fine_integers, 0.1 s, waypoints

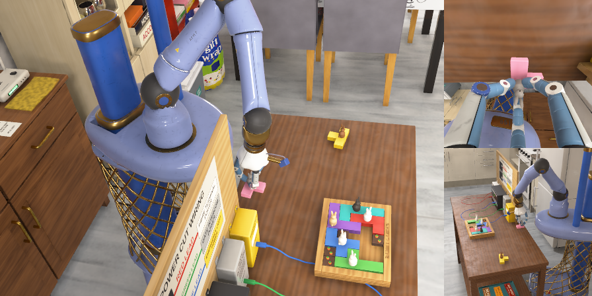R 327 42 76, -17 -1 -98, -17 -98 4, 13, tips 0 -13 145, 13 8 145, -13 8 145. Base. Camera 978 -703 1122, -52 52 -68, 77 63 -11
32742,4249,7611,30932,-2679,-2694,1329,0,-1345,14482,1340,808,14522,-1280,752,14471,0,0,0

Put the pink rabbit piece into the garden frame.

34260,4155,10198,30931,-971,-2664,2669,0,1417,12584,-2151,-1291,11384,2069,-1175,11568,13,-24,0
